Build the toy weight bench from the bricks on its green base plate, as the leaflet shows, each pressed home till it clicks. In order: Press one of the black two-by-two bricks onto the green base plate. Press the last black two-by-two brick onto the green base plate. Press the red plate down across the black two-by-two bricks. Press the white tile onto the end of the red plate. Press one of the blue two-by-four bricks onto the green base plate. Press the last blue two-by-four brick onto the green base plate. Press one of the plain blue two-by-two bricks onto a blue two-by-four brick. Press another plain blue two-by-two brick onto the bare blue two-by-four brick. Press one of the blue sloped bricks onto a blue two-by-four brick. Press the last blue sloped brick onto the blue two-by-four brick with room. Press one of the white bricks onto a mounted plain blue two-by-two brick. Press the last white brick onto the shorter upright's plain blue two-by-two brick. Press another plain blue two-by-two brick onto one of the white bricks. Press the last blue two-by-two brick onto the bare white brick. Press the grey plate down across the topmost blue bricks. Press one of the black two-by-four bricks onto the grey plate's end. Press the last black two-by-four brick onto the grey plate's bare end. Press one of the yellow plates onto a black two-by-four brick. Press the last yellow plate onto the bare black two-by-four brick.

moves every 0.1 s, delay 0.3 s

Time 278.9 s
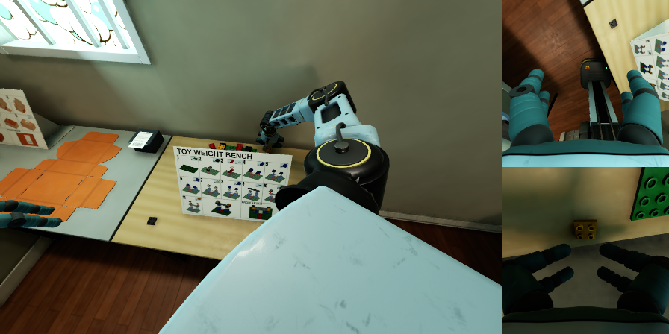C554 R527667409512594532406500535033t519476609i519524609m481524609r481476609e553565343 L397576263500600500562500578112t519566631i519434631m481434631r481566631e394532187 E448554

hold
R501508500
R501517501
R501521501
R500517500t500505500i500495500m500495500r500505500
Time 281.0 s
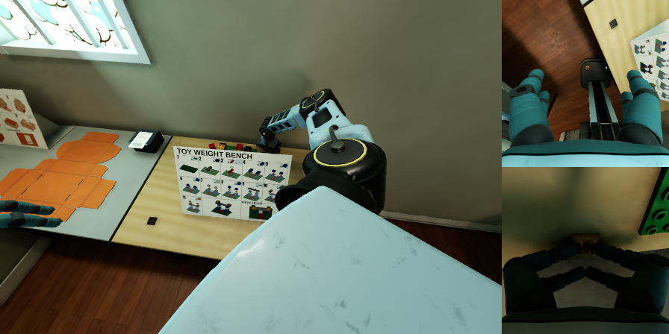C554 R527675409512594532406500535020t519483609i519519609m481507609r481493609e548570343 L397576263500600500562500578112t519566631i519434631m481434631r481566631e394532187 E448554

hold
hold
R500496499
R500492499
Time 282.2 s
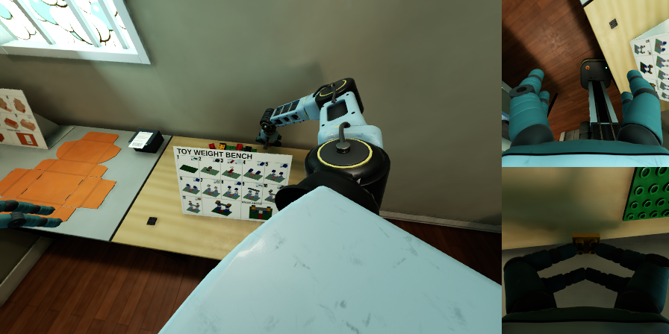C554 R524661407508594533403500524020t519483609i519519609m481505607r481495607e556563342 L397576263500600500562500578112t519566631i519434631m481434631r481566631e394532187 E448554

R466470471500449500500
R466477471499449501500
R466484471499449501500
R465489471499449501500
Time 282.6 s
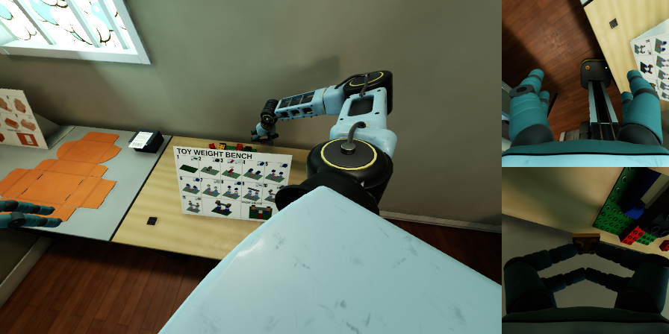C554 R514647399490594533404500471020t519483609i519519609m481505607r481495607e568556338 L397576263500600500562500578112t519566631i519434631m481434631r481566631e394532187 E448554

R466495471499449501500
R466499472499451501500
R472503476499458501500i500486491
R478505481499468501500
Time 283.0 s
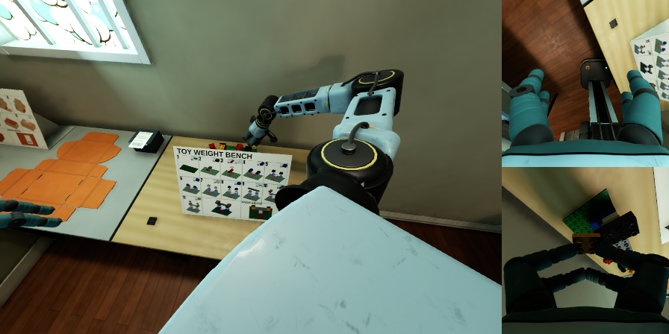C554 R502641389473594521437499423020t519483609i519519609m481505607r481495607e571554336 L397576263500600500562500578112t519566631i519434631m481434631r481566631e394532187 E448554

R487508489500481501500
R494509494500491500500
hold
hold
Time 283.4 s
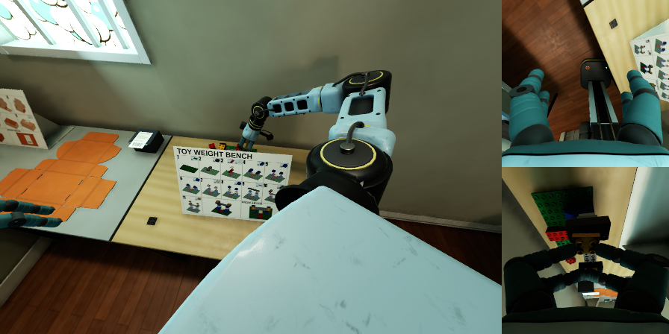C554 R492643381466594505479498402020t519483609i519519609m481505607r481495607e567555338 L397576263500600500562500578112t519566631i519434631m481434631r481566631e394532187 E448554

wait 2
R501500499
R501501499500500501500
R501503499
R500505499
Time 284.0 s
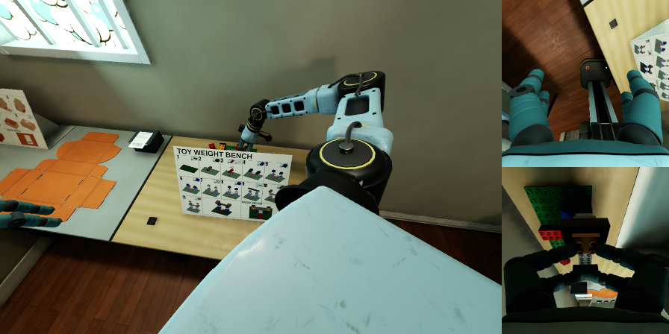C554 R491645381466594504483498401020t519483609i519519609m481505607r481495607e565556339 L397576263500600500562500578112t519566631i519434631m481434631r481566631e394532187 E448554

R500506499
R500508499
R500508498
R500509498
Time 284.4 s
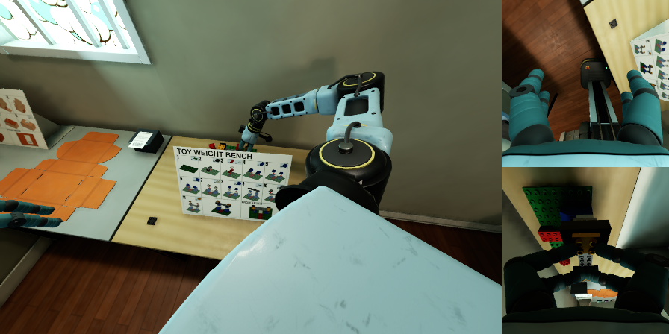C554 R492646381465594503483497401020t519483609i519519609m481505607r481495607e565557339 L397576263500600500562500578112t519566631i519434631m481434631r481566631e394532187 E448554

R500509499
hold
R501502499
R501499499
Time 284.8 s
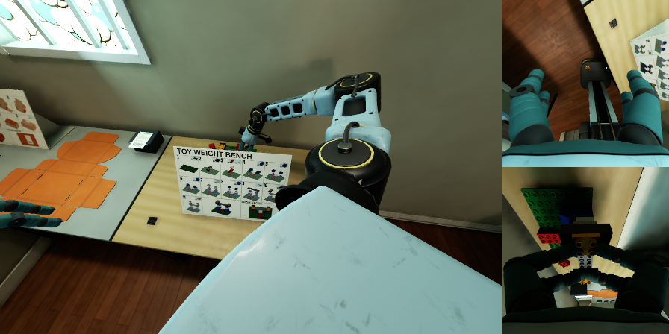C554 R491648381465594504483498401020t519483609i519519609m481505607r481495607e564558340 L397576263500600500562500578112t519566631i519434631m481434631r481566631e393532188 E448554

R501498499
Rt500507497i500486491
hold
hold
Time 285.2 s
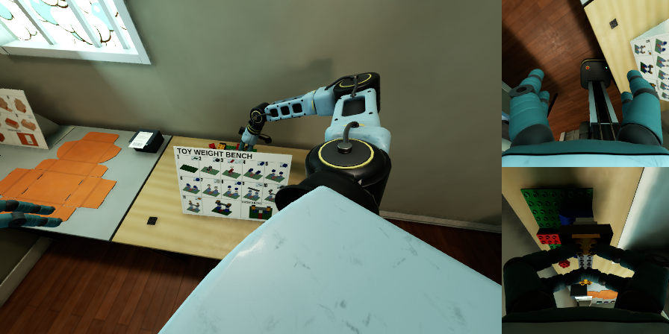C554 R492648381466594503483498401020t519483609i519519609m481505607r481495607e564558340 L396576263500600500562500578112t519566631i519434631m481434631r481566631e394532187 E448554

hold
hold
R500498498t500504498i500493495m500496497r500504497
Rt500500499i500501500m500501500r500500499
R500497498t500498500i500502500m500502500r500498500
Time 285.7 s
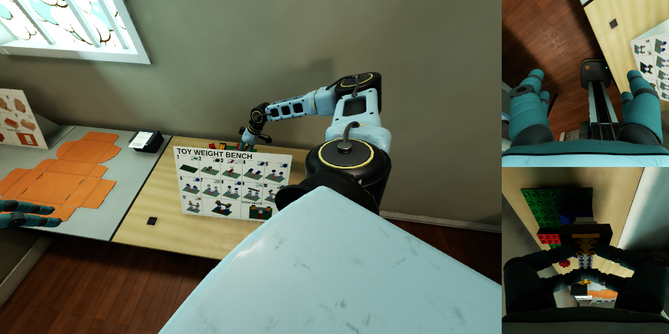C554 R492648381466594504483498401020t519483609i519519609m481506607r481495607e564557340 L397576263500600500562500578112t519566631i519434631m481434631r481566631e394532187 E448554

Rt500495500i500505500m500504500r500496500
R500497499t500493501i500507501m500514501r500486501
R500497499t500496500i500503500m500514501r500486501
R500497499m500512501r500488501
R500495499i500499499
R500486498r500497501
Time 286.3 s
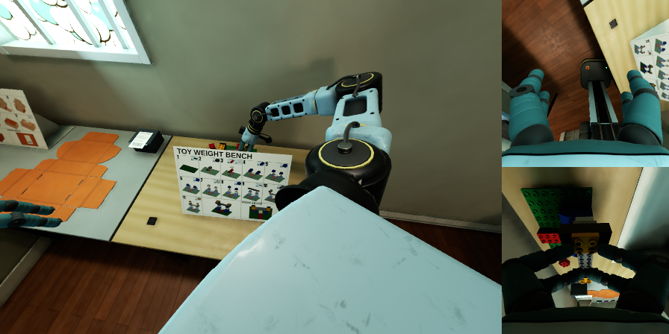C554 R492648381465594504483498401028t519478609i519523610m481511608r481489607e565557340 L397576263500600500562500578112t519566631i519434631m481434631r481566631e394532187 E448554

R501476498
R507471497500500498500
R515470497500500496500t500496502i500504502m500504502r500495502
R527473495499499493500t500485513i500517515m500518516r500482515
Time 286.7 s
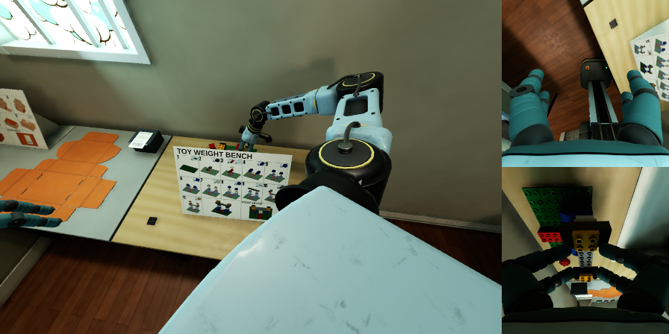C554 R492646381465594504483498401031t519477609i519523609m481522609r481478609e565557339 L397576263500600500562500578112t519566631i519434631m481434631r481566631e394532187 E448554

R536476494499499490500t500477521i500524522m500525522r500475522
R542479492498499489500t500483517
R545482492498499488500r500489509
R546484492498498487500t500496503
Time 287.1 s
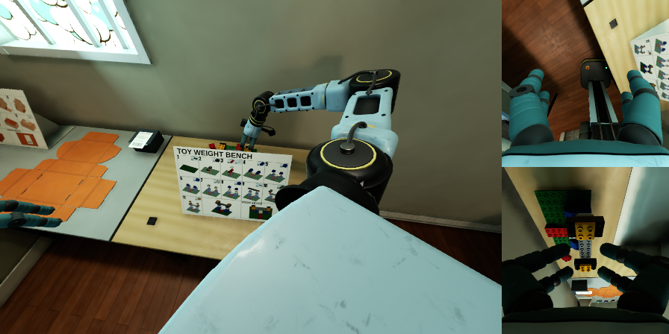C554 R496636380469595504483498401041t519471614i519528613m481528613r481472613e570554337 L397576263500600500562500578112t519566631i519434631m481434631r481566631e394532187 E448554

R545487492499498487500
R545489492499498487500
R544491492499499488500
R538493493499499489500e511497489
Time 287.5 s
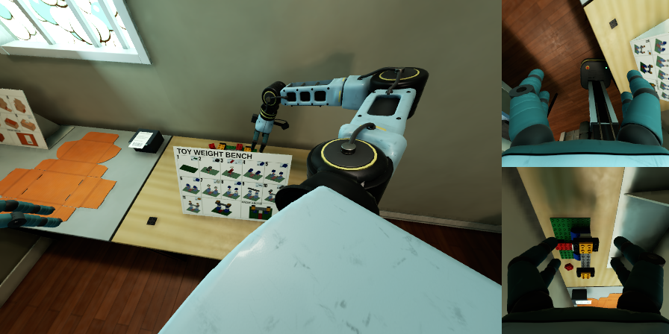C554 R511630378481598502484499401078t519454631i519548631m481548631r481452631e577550331 L397576263500600500562500578112t519566631i519434631m481434631r481566631e394532187 E448554

R529495494499499491500e508500492
R517497496
hold
hold
